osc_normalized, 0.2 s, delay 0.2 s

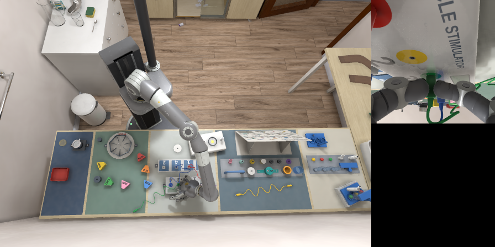R 632 -110 839, -53 -43 -73, 61 -80 3, 5, tips 0 -17 159, 30 94 177, 0 11 161, -30 94 176. Base. Camera 673 -141 2279, -25 21 -94, 57 82 3

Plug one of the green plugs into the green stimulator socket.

[0.000, 0.000, 0.000, 0.000, 0.000, 0.000, 0.85, 0.000, -0.083, 0.038, 0.000, 0.014, -0.008, 0.000, 0.113, 0.050, 0.000, 0.014, -0.008, 0.000, 0.000, 0.000]
